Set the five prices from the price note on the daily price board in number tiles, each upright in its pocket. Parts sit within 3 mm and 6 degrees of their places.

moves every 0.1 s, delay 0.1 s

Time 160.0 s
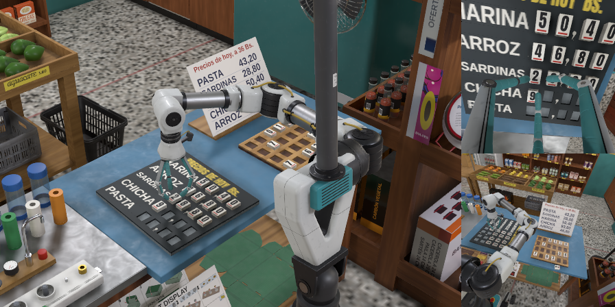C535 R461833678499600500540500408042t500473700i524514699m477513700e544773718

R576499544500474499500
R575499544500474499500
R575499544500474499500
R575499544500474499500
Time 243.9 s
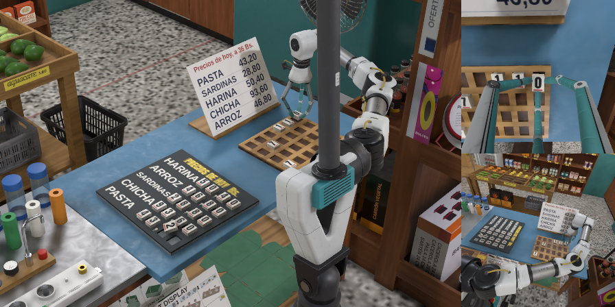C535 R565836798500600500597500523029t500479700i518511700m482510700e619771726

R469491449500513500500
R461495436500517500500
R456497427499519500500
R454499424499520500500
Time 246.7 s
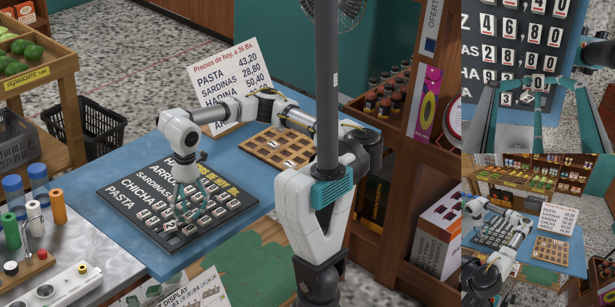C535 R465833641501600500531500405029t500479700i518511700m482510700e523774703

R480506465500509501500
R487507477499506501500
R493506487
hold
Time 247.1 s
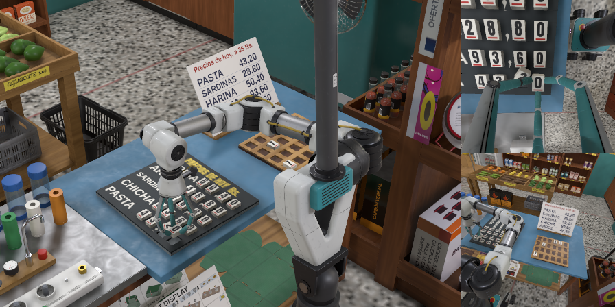C535 R458835631500600500521500402029t500479700i518511700m482510700e517775696

hold
hold
hold
hold
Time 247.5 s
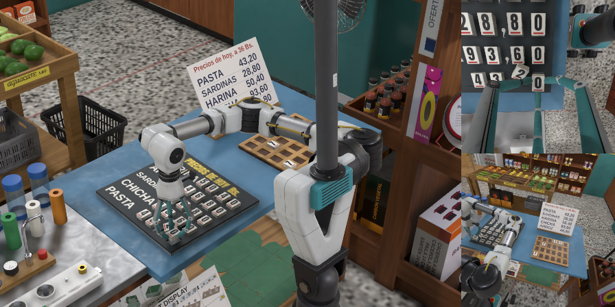C535 R458835630500600499521499402029t500479700i518511700m482510700e517776695

hold
R501500499
R501500500
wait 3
R500503498501499500500
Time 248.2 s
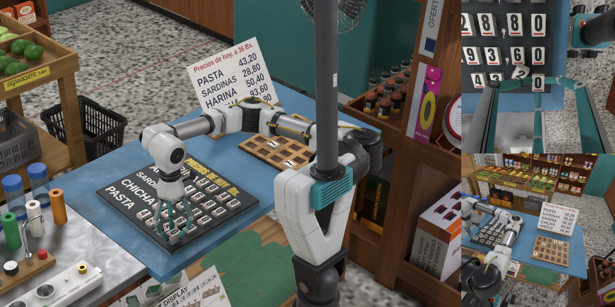C535 R458836630500600499521499402029t500479700i518511700m482510700e517776696

R499507498501498500500
R499509498
R499508498
R500506498
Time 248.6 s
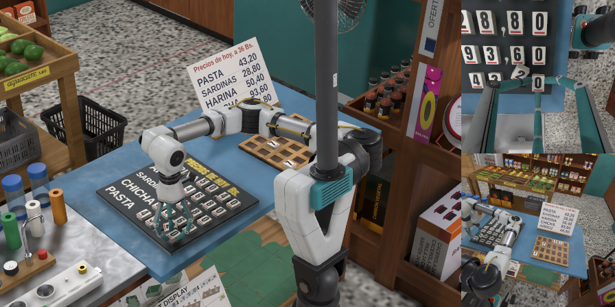C535 R458838630500600500522500403029t500479700i518511700m482510700e517777695

R500505498
R500505498
R500505499
hold
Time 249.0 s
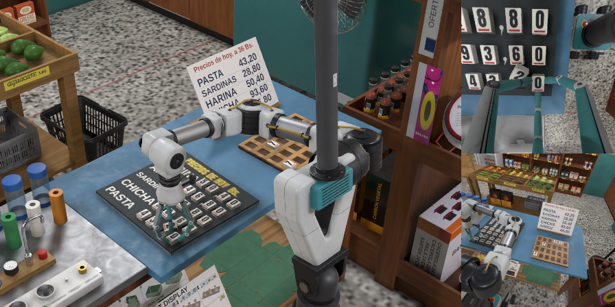C535 R458840630500600500522500403029t500479700i518511700m482510700e517778695

hold
hold
Rt500501500i500499500m501500500
Rt500501500m501500500
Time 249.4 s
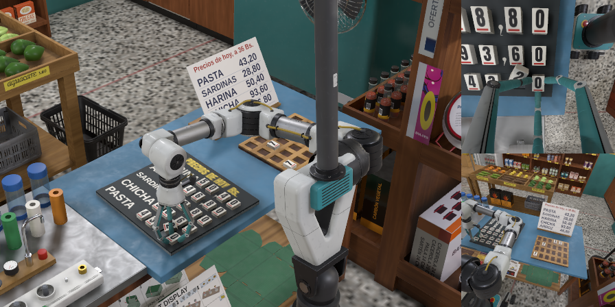C535 R458840630500600500522500403029t500479700i518511700m482510700e517778695

Rt500499500i500500499m499500500
Rt500499500i500500499m499500500
Rt500498500i501500500m498501500
Rt500497500i502501501m498501500
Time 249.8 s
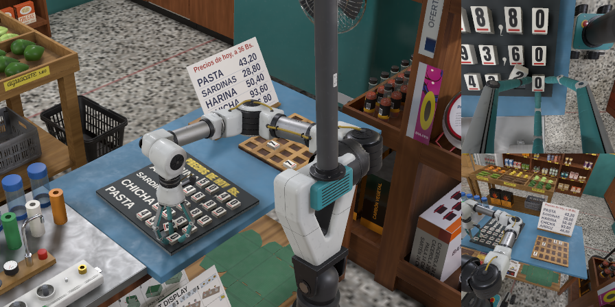C535 R458840630500600500522500403032t500478700i520512699m480511700e517778695

Rt500495500i504502501m496502500
Ri502501500
hold
hold
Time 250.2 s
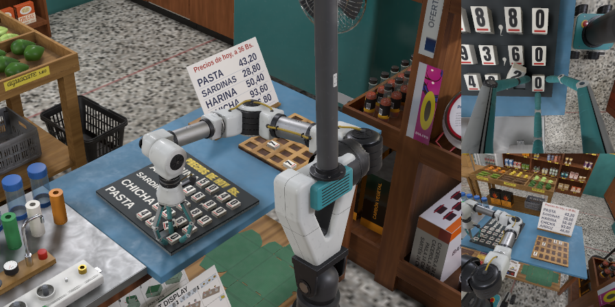C535 R458840630500600500522500403040t500473700i522514700m477513700e517778695

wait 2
R500499499
R500498499
R500496499
R500491499
R500486498
R500480498t500501500m501500500
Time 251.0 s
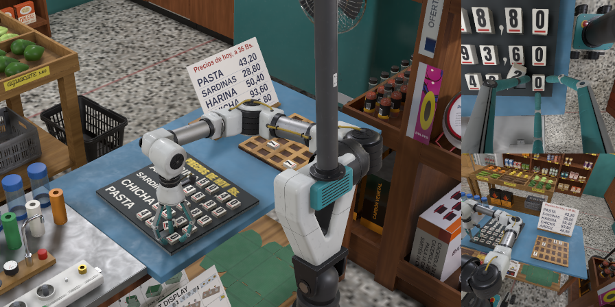C535 R458839630500600500522500403040t500473700i522514700m477513700e517777695

R500477498500499499500t500501499m501500499
R498481501503495496500t500501499e492478493
R495489504506490492500i500499500e487470486
R493495506509486489500e483464479
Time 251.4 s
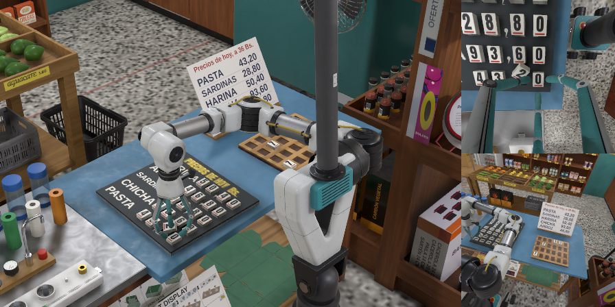C535 R458833630502600501525501403039t500474699i522514700m478513699e515771694

R492498507510484488500e481464474
R492499507510484487500e481466470
R492499507510484487500e482469468
R492499507510484487500e482476466
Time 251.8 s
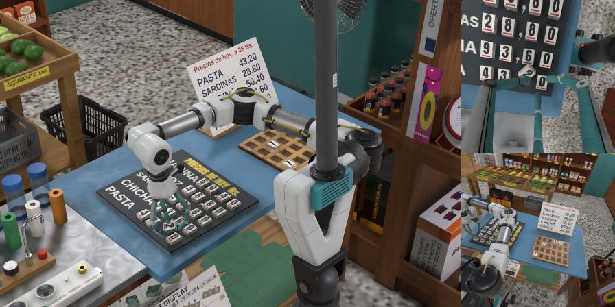C535 R456832634514598513541506409039t500474699i522513700m478513699e509760685

R492499506510484488500e483479465
R493500506510484488500e484482464
R493500507510485489500e486486466
R495500505507489492500
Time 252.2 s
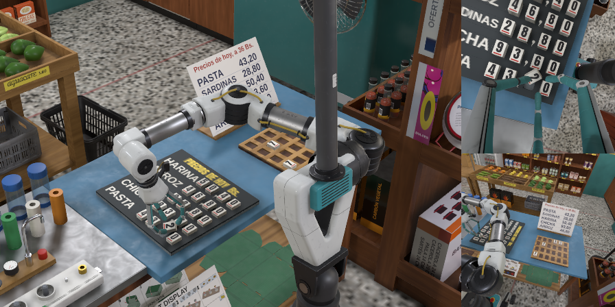C535 R454832637524593526557508419039t500474699i522513700m478513699e504753674

hold
R499499501502497498500
hold
hold
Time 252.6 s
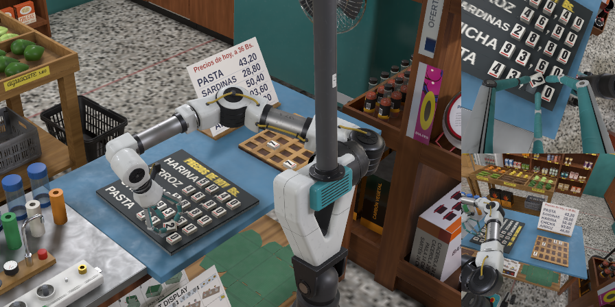C535 R453832639527591533564508424039t500474699i522513700m478513699e502753670

hold
R500502502501506500500t500499500i501501499m499501500
R500505504502512500500
R501509504502512500500i501501500
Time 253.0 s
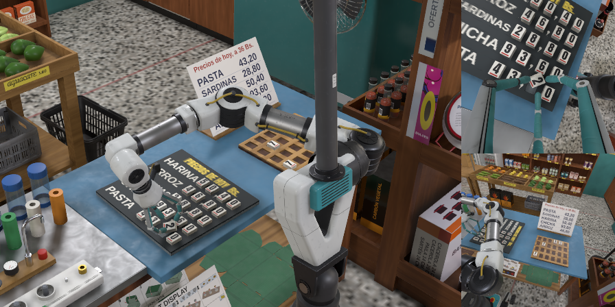C535 R453832639528590533562509422040t500474699i523513699m477513699e502753670

R502510504
R504510503
R504509503
R504509503
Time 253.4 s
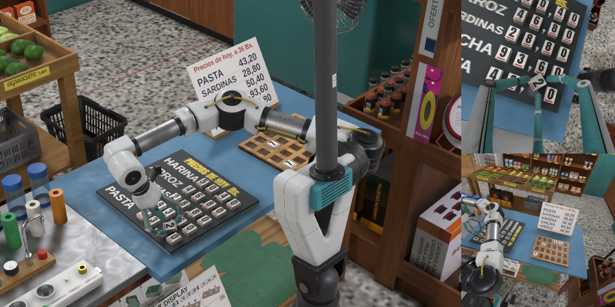C535 R454836640531590531555510417041t500473699i524514700m477513699e502756671

R503508503
R503505502
hold
hold
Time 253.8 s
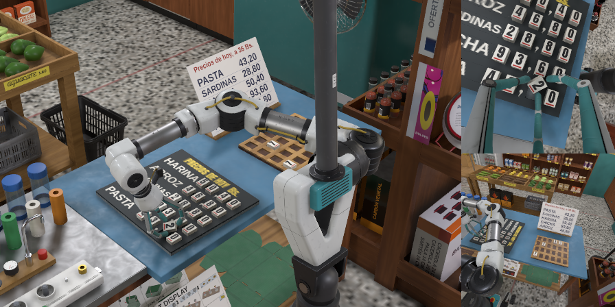C535 R455838641531590531555510417041t500473699i524514700m477513699e502757672

hold
Rt500507500i494496500m502499500
Rm510494500
Ri495497500m512493501
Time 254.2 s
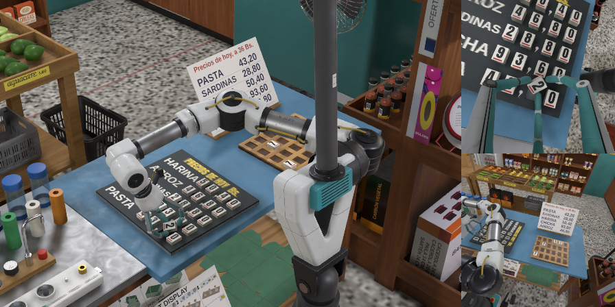C535 R455838641531590531555510417032t500479699i519511700m480512699e502757672

Rt500502500m508496500
Rt500504500i496499500m507495499
Rt500506499i494498498m507494496
Rt500508499i492498498m507494495
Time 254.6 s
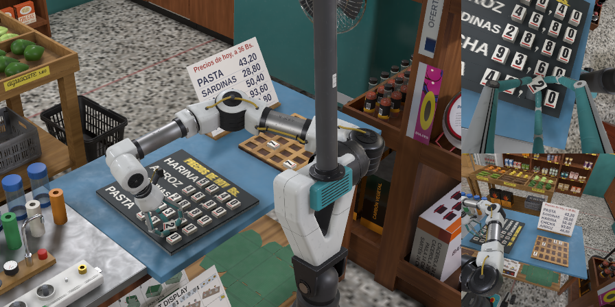C535 R455838641531590531555510417030t500478700i519510700m483511701e502757672

Rt500509498i491498497m505494495
Rt500510497i491497497m506493495
Rt500510496i491495497m508492495
hold
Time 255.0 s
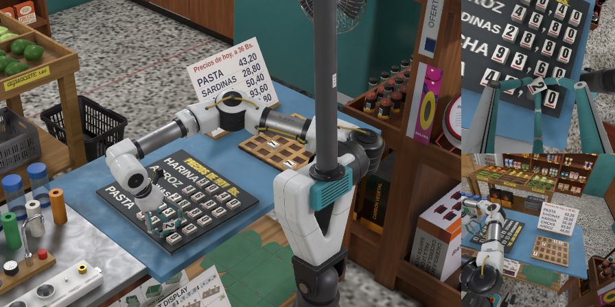C535 R455838641531590531555510417029t500481700i516512699m480511698e502757672

hold
hold
R500492499
R500486499
R500483499499498501500
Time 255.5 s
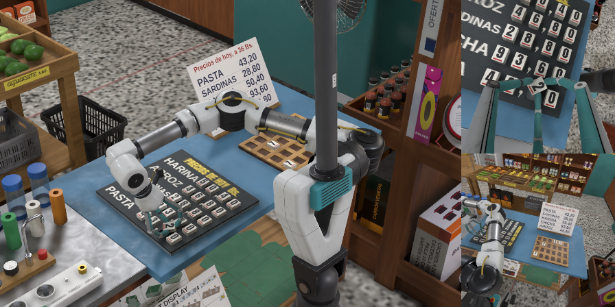C535 R455838641531590531555510417029t500481699i516512699m480511698e502756672

R501485499498495502500
R501489499495489505500
R501492499491483507500
R500494499486475509500
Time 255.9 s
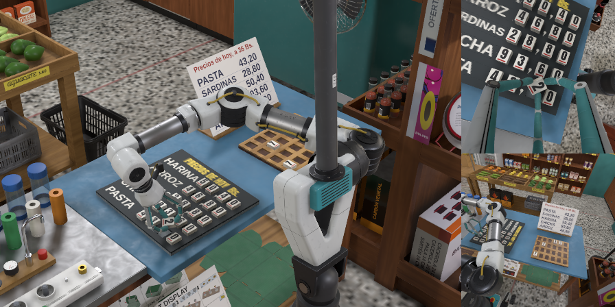C535 R454834641526592530560509421029t500481699i516512699m480511698e505753676

R499496500482469510500
R499497500479466510500
R498498501479467509500
R498500501481471506500
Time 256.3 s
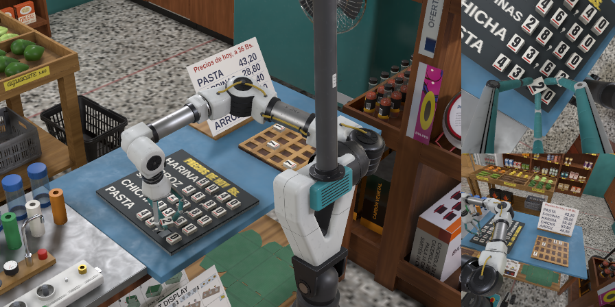C535 R453833640508598518582504443029t500481699i516512699m480511698e513753690

R498503500485476504500
R498505500489483502500
R499508499492489501500
hold
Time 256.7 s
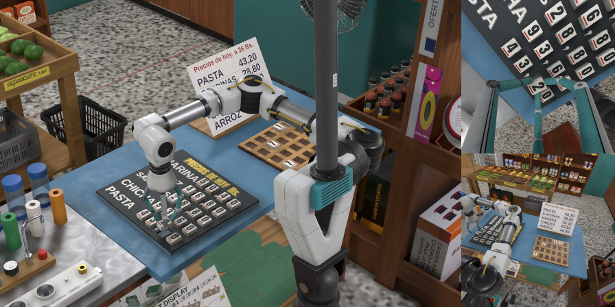C535 R451834640501600503594500465029t500481699i516512699m480511698e518758697

hold
hold
hold
R499501501500496500500
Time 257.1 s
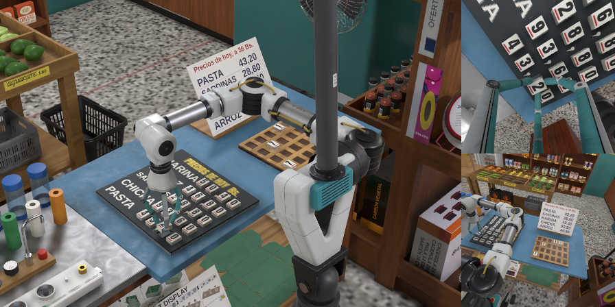C535 R451836639500600500595500468029t500481699i516512699m480511698e518760698

R499503503500493500500
R499505503500493500500
R499506501
R499506500
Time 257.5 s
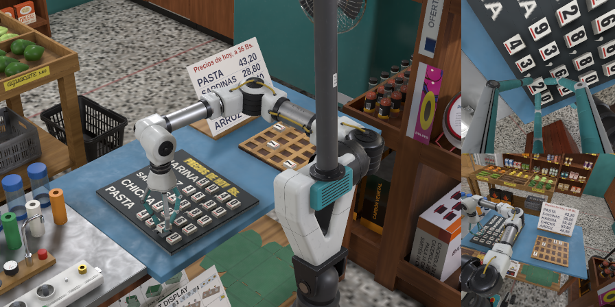C535 R451837641500600499597499475029t500481699i516512699m480511698e519761698

R500506499501499500500
R500506499
R500506498
R500505498
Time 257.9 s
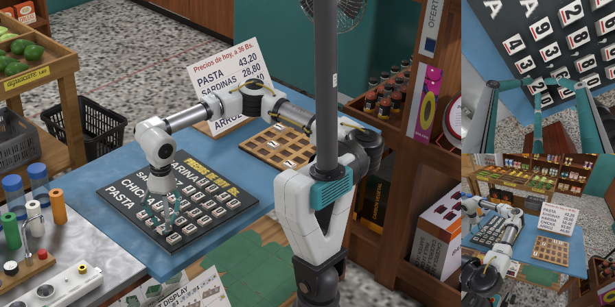C535 R451839641500600500597500475029t500481699i516512699m480511698e518762698

R500505499
hold
hold
hold
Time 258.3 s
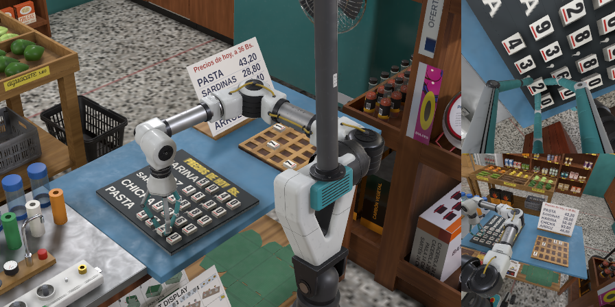C535 R451840641500600500597500476028t500482699i515512699m479511698e518762698

R500498499
R500494499
R500492499
R500491499
R500493499
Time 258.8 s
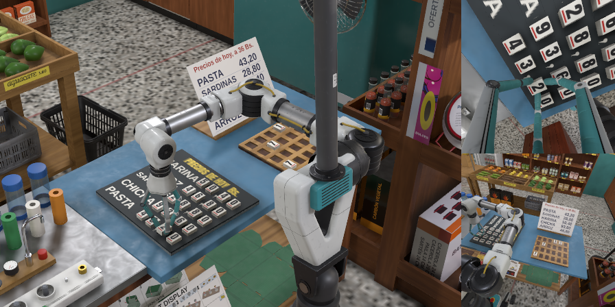C535 R451838641500600500597500475028t500481699i515512699m479511698e519761698

R500495499
hold
hold
hold
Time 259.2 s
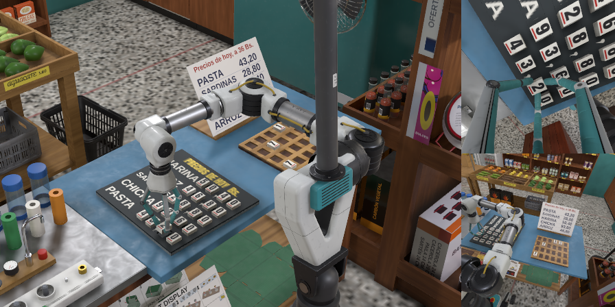C535 R451837641500600500597500475028t500481699i515512699m479511698e519761698

hold
R500500499500499500500
R501502499500498500500
R501503499
R501504499500498500500
R500505499
